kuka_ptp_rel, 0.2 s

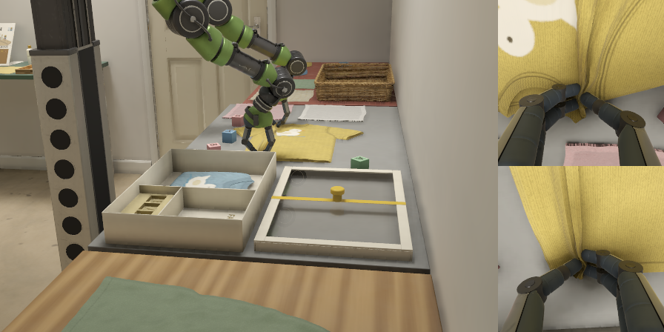R joints -29 31 29 21 -95 28, 454 27 16, 0 0 -100, 100 -7 0, 0, tips 0 -7 141, 12 9 144, -12 9 144. L joints 20 30 32 -15 -99 -21, 483 398 16, 0 0 -100, -100 7 0, 0, tips 0 8 142, 12 -9 144, -12 -8 144. Torso joints 801. Base. Camera 634 -1688 560, -12 94 -32, 99 11 -3

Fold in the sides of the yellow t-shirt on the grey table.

R: PTP_REL {A1 0.01, A2 0.04, A3 -0.10, A4 0.00, A5 0.05, A6 -0.03}
R: SET_thumb({thumb_x 0.0, thumb_y 5.7, thumb_z -2.7})
R: SET_index({index_x 0.0, index_y -5.2, index_z -1.9})
R: SET_middle({middle_x 0.0, middle_y -5.0, middle_z -1.8})
L: PTP_REL {A1 -0.01, A2 0.05, A3 -0.11, A4 0.00, A5 0.05, A6 0.02}
L: GRIP(0.2)
L: SET_thumb({thumb_x 0.0, thumb_y -4.7, thumb_z -2.5})
L: SET_index({index_x 0.0, index_y 4.6, index_z -1.9})
L: SET_middle({middle_x 0.0, middle_y 4.6, middle_z -2.0})
